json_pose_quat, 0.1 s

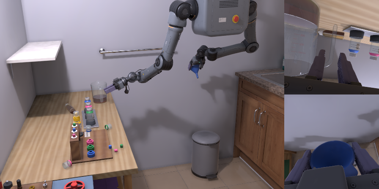R 452 -134 174, 64 -10 -76, -15 -99 0, 88. L 396 632 111, 5 93 -36, -100 6 0, 30. Base. Camera -1507 1146 717, 88 -36 -31, -39 -92 -3
{"right": {"position": [0.452, -0.134, 0.174], "rotation": [0.025, 0.936, -0.073, 0.343], "gripper": 0.088}, "left": {"position": [0.396, 0.632, 0.111], "rotation": [0.413, -0.566, 0.598, 0.389], "gripper": 0.030}, "base": [0.000, 0.000, 0.000]}

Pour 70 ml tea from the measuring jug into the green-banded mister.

{"right": {"position": [0.451, -0.134, 0.173], "rotation": [0.025, 0.936, -0.073, 0.342], "gripper": 0.085}, "left": {"position": [0.397, 0.652, 0.103], "rotation": [0.412, -0.566, 0.599, 0.389]}}
